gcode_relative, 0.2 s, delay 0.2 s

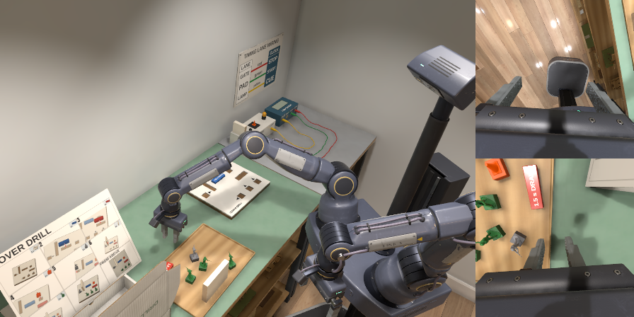R 630 -353 91, 0 0 -100, 65 -76 0, 34. L 408 179 321, 0 0 -100, 0 -100 0, 110. Base. Camera 941 639 1236, -39 -70 -60, -90 42 10

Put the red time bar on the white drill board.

T1 G91 G1 X12.6 Y24.9 Z-3.1 A0.1 B-0.3 C0.4 S34.0
T2 G91 G1 X0.0 Y0.5 Z-0.1
